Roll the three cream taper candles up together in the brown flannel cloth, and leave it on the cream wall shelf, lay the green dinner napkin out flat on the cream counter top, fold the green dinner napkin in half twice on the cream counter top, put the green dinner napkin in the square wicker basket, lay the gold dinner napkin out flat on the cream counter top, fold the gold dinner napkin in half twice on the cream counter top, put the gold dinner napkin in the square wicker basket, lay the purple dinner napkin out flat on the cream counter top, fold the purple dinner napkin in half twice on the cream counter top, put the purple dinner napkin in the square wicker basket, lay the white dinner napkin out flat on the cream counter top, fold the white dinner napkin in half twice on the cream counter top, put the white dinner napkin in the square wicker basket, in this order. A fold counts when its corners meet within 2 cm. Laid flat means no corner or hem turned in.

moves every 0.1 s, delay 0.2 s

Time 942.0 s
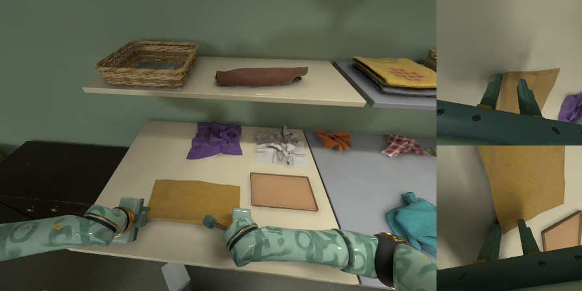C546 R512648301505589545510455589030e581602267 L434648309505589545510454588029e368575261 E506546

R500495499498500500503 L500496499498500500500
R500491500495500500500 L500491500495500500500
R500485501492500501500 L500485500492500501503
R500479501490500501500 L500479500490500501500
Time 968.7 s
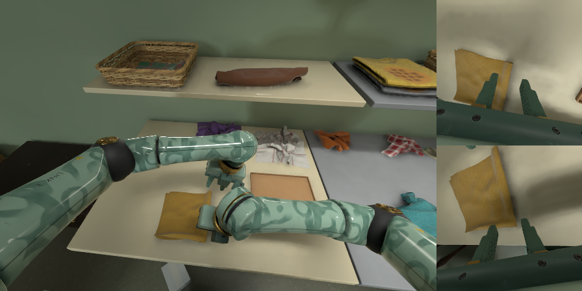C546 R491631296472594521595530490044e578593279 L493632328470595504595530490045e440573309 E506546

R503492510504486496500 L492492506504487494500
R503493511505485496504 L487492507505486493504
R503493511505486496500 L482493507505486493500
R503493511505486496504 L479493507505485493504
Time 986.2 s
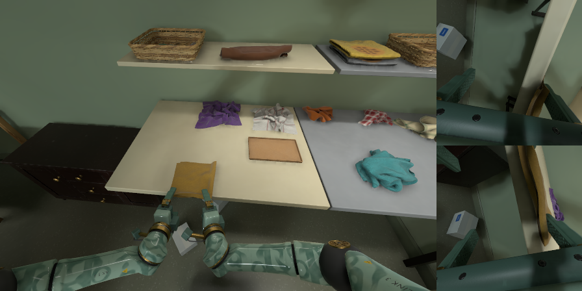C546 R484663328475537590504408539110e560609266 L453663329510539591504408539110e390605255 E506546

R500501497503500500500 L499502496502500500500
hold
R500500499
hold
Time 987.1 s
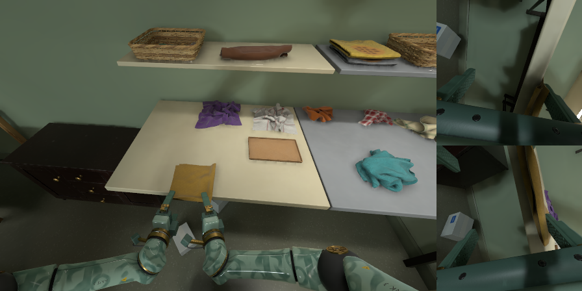C546 R484663326475532591503406534110e559610264 L453663326510534594504406533110e391605254 E506546

R500498498 L499499498
R500496499 L500496500
R500494500e501498504 L500493500
R500492500500500500489 L500492500500500500489
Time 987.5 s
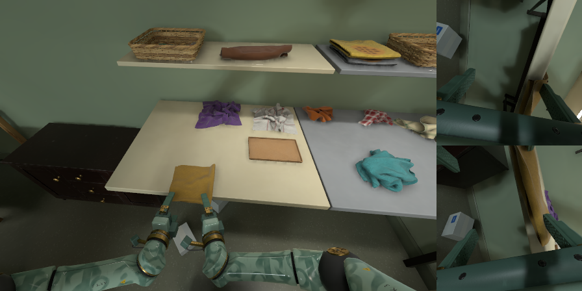C546 R484663324475532591503406534110e559610263 L452663325510534593504406534110e390605254 E506546

R500492501 L500493501
R500493502500500500481 L500493502500500500489
R500494504 L500493504
R500494505500500500489 L501493505501500500489
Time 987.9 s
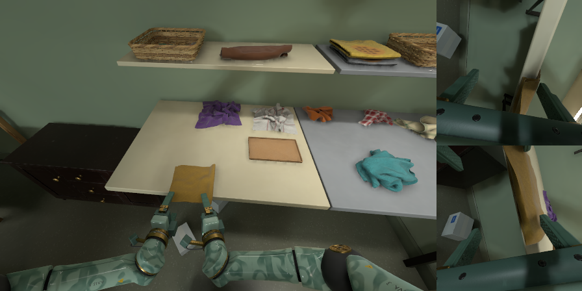C546 R483660324475532591503406534099e561610264 L452660326510534593504406534099e389604254 E506546

R501494505 L501493506
R501493506500500500489 L501493506500500500489
R501493506 L501494506
R500494505501500500489 L500494506500500500490
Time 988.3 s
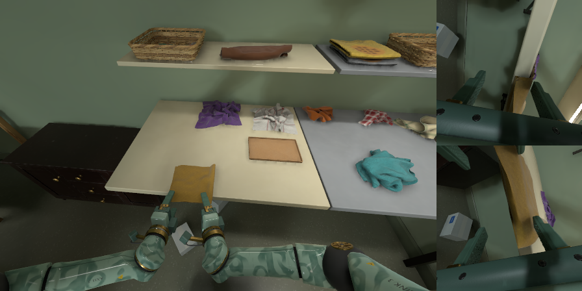C546 R484657326475533591503406534077e561609265 L453657328510534594504406534077e388603255 E506546

R500494503 L500494504
R500494502500500500490 L500493502500500500490
R501494500 L500494500
R500494499500500500490 L500494499500500500490
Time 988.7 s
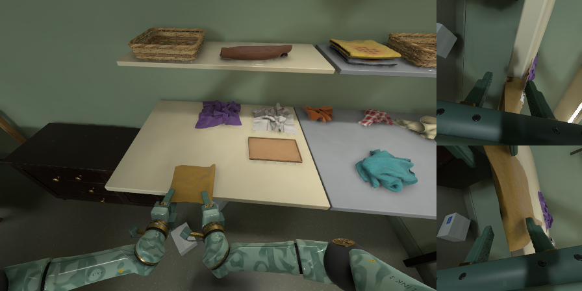C546 R484654328475532591503406534055e562608267 L453655330510534593504406534056e388603256 E506546

R500494498 L500494497
R500494498500500500491 L500494496500500500490
R500494498 L500495496
R500495498500500500490 L500495497500500500491
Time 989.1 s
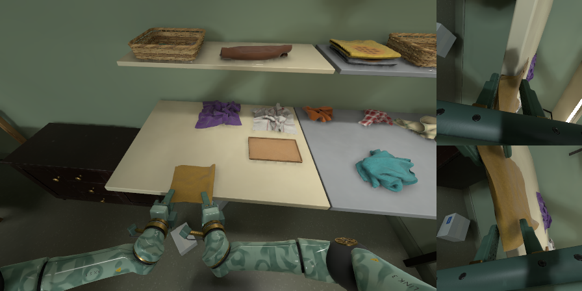C546 R484652328475532591503406534036e563607267 L453652330510534593504406534036e387602256 E506546

R500496498 L499495497
R500496497500500500493 L499495497500500500492
R500496498 L500496498
R500497499500501500497 L500497498501500500497
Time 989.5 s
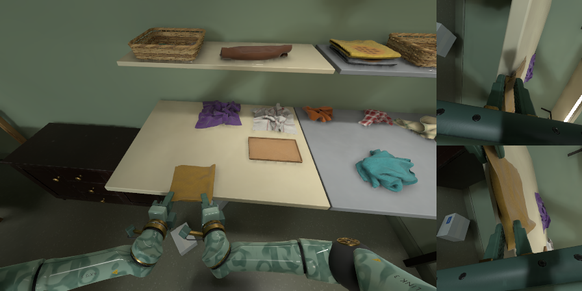C546 R484650327475532591503406534017e564607267 L453650328510534593504406534017e386601255 E506546

R500497499 L500498498
L500498498500500500504
R500499499
hold
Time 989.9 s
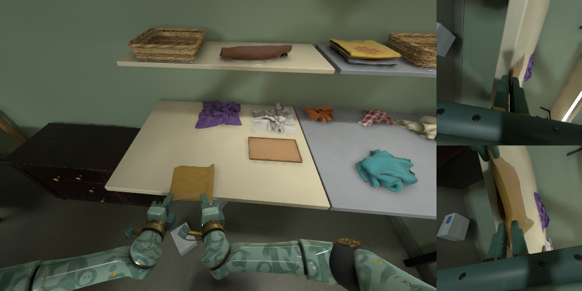C546 R484649327476532591503406534010e564608266 L453649327510534594504406534005e385601254 E506546

L500500500
R500500499500500500495 L500500500500500500495
R500500499500500500495
R500500499 L500500499
hold
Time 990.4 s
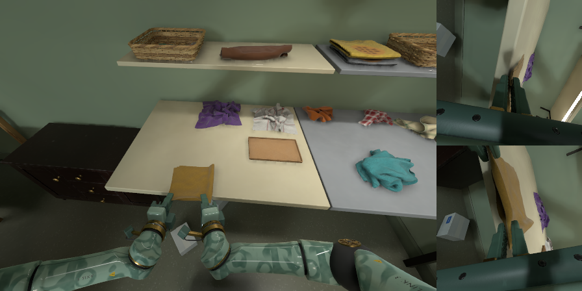C546 R484648327476532591503406534004e564608266 L453649327510534593504406534005e385601254 E506546

hold
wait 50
R500497500e501497504 L500497500
R500494500499500500500 L500494501499500500500
R500491501498500500500 L500491502498500500500
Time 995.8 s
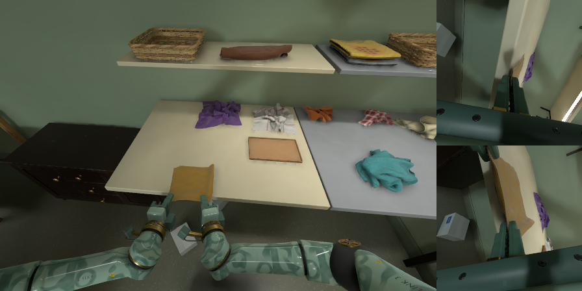C546 R484648327476532591503406534003e564608266 L453649327510534593504406534004e385601254 E506546

R501487503498500500500 L501488503498500500500
R501485503497500500500 L501485503497500500500
R500484504496500501500 L500484504497500501500
R501484505495500501500 L500483506495500501500e495492510
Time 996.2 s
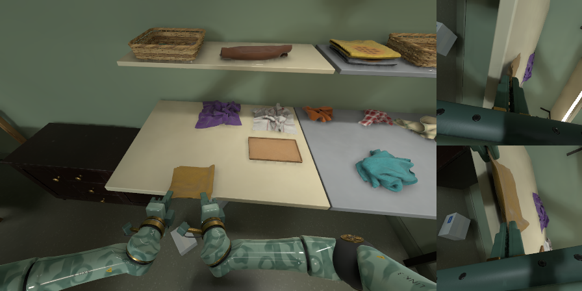C546 R484644327476535590504407537003e566606268 L453645328510537592504407537004e384599255 E506546

R501483507493500500500 L501482508492500500500
R501480510491500500500 L501480510491500501500
R502478512489500501500e504486515 L501479512490500501500
R502478514488500501500e504484517 L502478514489500501500
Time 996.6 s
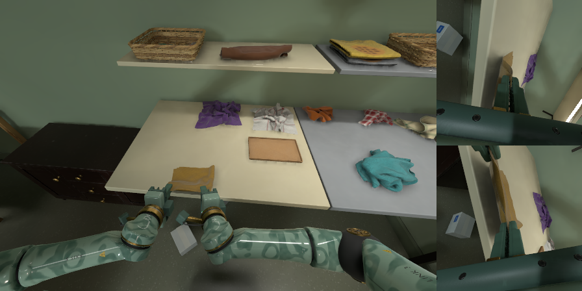C546 R484637330475543587504411545003e568604270 L453637331510546588505411545004e382596259 E506546

R502478516488500501500e502484517 L502477515488500501500
R502479516488500501500 L502479515487500501500
R502481515488500501500 L502480515487500501500
R501483515488500501500 L501483515487500501500
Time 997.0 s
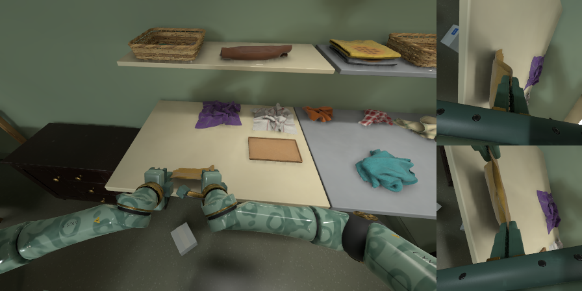C546 R485627336474557578506420560003e569598277 L454628337509560580506420559004e382592266 E506546

R501484516487500501500 L501484516487500502500
R502484518485500501500 L502484517486500502500
R503484519485500501500 L503484519485500501500
R502485519485500501500 L503485519484500501500
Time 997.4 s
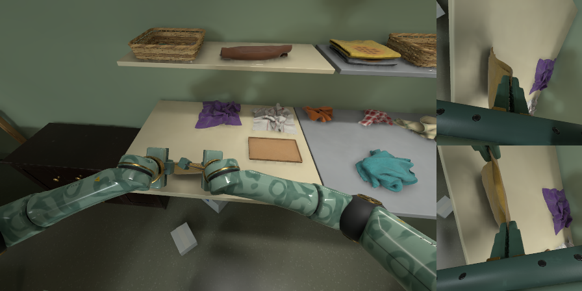C546 R485620343473570566508433574003e568591284 L454620344507574567508433574004e385589276 E506546

R501486518485500501500 L502486518485500501500
R502488516486500501500 L501487516486500501500
R502490513488500501500 L501490513487500501500
R501492510489500501500 L502492509489500501500
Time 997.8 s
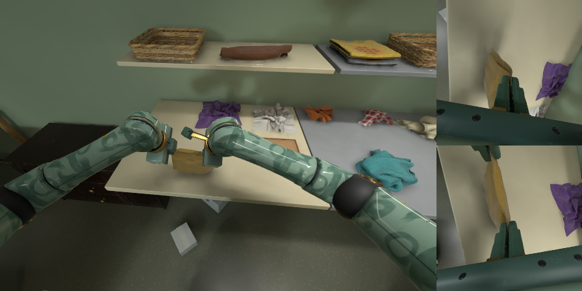C546 R486614351471582549509452587003e565582290 L455614353505587549509451587004e392584288 E506546

R500494506491500501500 L501495505491500501500
R501497502495500501500
hold
L501499499500500500500
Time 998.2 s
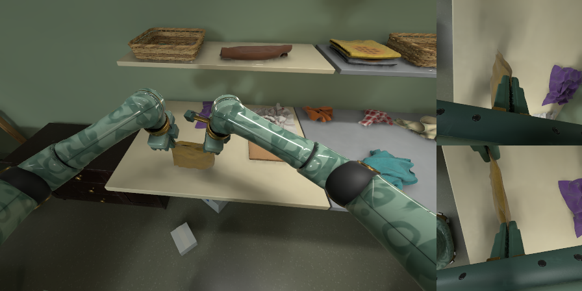C546 R487611355469588536510465593003e561576294 L456612356504594535510465593004e398579296 E506546

hold
hold
hold
hold
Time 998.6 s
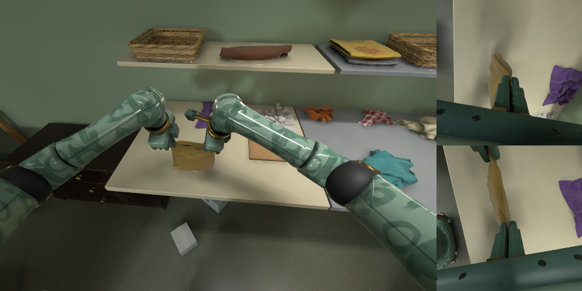C546 R487611355469588536510466593003e561576294 L456611356504594535510465593004e398579296 E506546

hold
hold
hold
hold
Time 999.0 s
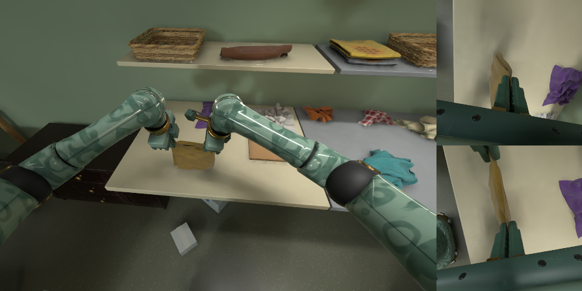C546 R487611355469588536510466593003e561576294 L456611356504594535510465593004e398579296 E506546

hold
hold
hold
hold
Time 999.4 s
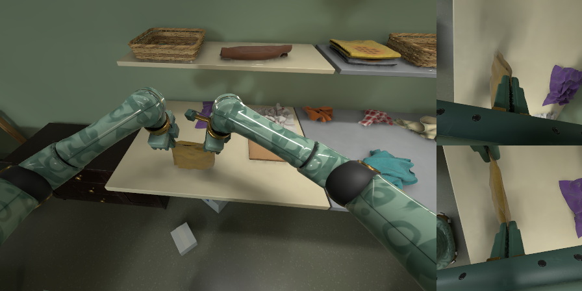C546 R487611355469588536510466593003e561576294 L456611356504594535510465593004e398579296 E506546

hold
hold
hold
hold
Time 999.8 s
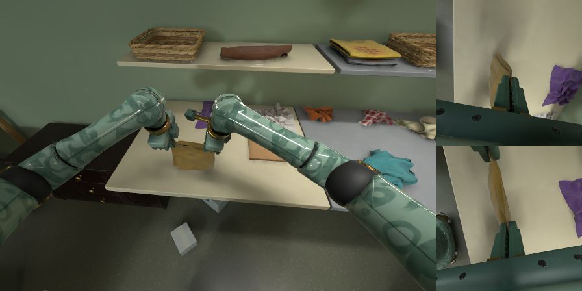C546 R487611355469588536510466593003e561576294 L456611356504594535510465593004e398579296 E506546

hold
hold
hold
hold
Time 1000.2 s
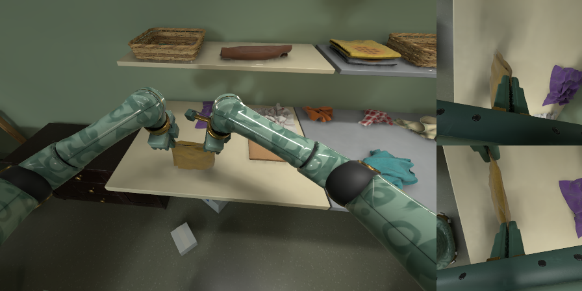C546 R487611355469588536510466593003e561576294 L456611356504594535510465593004e398579296 E506546

hold
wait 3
R500500505501500500500 L500499505501500500500
R501499512503500499500 L501499512503500500500
R502499520505500499500 L502499520504500500500
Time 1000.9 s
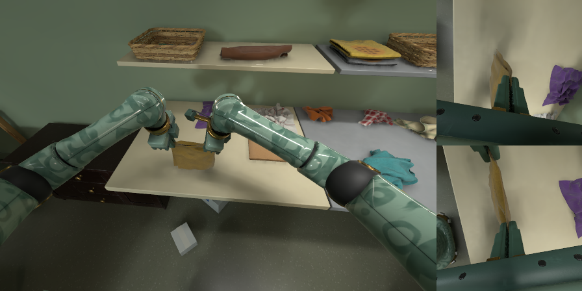C546 R487611355469588536510466593003e561576294 L456611356504594535510465593004e398579296 E506546

R503499526505500500500 L502500526505500499500
R503499530506500500500 L503500529506500499500
R502499530506500500500 L503500530506500500500
R502499525505500500500 L502500525506500500500
